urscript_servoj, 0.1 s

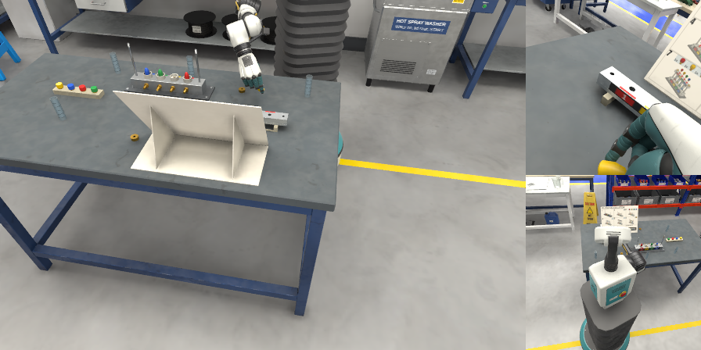R joints 16 28 86 44 -65 2, 532 -346 910, 2 30 -95, 100 1 2, 6, tips 15 32 124, 16 61 125, 7 44 66, -10 42 58, -22 41 53. Torso joints 448. Base. Camera 1728 -549 1663, -69 12 -71, 17 99 1
servoj([0.2813, 0.4804, 1.5096, 0.7633, -1.1305, 0.0294])
rq_move(239)
set_thumb([0.015, 0.032, 0.124])
set_index([0.016, 0.061, 0.125])
set_middle([0.007, 0.044, 0.066])
set_ring([-0.010, 0.042, 0.058])
set_little([-0.022, 0.041, 0.053])
set_torso([0.448])
set_base([0.000, 0.000, 0.0000])

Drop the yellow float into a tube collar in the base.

servoj([0.2835, 0.4174, 1.5479, 0.5846, -1.1703, -0.0400])
rq_move(255)
set_thumb([0.016, 0.037, 0.123])
set_index([0.017, 0.056, 0.123])
set_little([-0.021, 0.041, 0.053])
set_base([0.000, 0.000, 0.0003])
